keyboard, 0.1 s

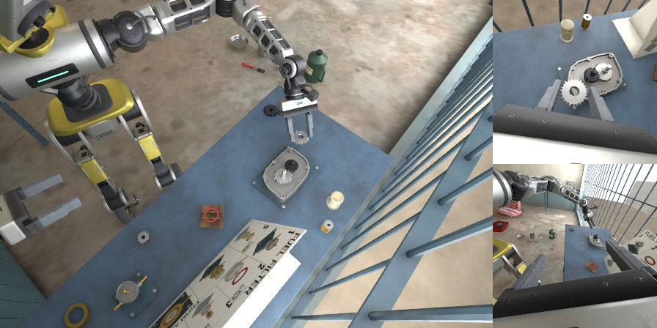R -380 590 241, 72 24 65, 69 -38 -61, 110. L 178 796 516, 19 75 -64, -96 0 -28, 50. Base. Camera 905, 1 89 46, 100 -1 0

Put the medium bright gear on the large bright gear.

L> a8 s16 e4 x10
